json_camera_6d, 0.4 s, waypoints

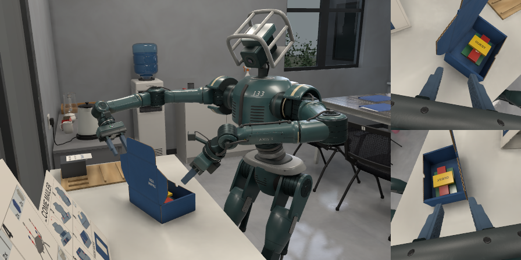R -297 84 1414, 50 81 -31, -77 24 -59, 45. L -20 153 1154, -56 64 52, 44 -31 84, 45. Base. Camera 635, -2 -97 -26
{"right": {"position": [-0.297, 0.084, 1.414], "rotation": [0.406, -0.536, -0.741, -0.767, 0.241, -0.594], "gripper": 0.045}, "left": {"position": [-0.020, 0.153, 1.154], "rotation": [-0.703, -0.703, 0.107, 0.438, -0.309, 0.844], "gripper": 0.045}, "base": [0.000, 0.000, 0.000]}

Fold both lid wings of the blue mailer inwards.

{"right": {"position": [-0.314, 0.092, 1.389], "rotation": [0.404, -0.541, -0.738, -0.766, 0.240, -0.596], "gripper": 0.045}, "left": {"position": [-0.084, 0.162, 1.116], "rotation": [-0.492, -0.811, 0.318, 0.771, -0.236, 0.592], "gripper": 0.045}, "base": [0.000, 0.000, 0.000]}
